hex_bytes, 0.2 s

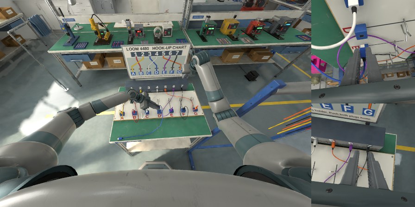R 229 533 633, -3 87 50, 100 0 7, 19. L 19 701 457, 71 71 5, -7 0 100, 13. Base. Head 0 54. Camera 1594, 0 82 58, 100 0 0

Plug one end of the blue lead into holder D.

800800800800800800DA88478018558177FC7E3FFF800800800800800
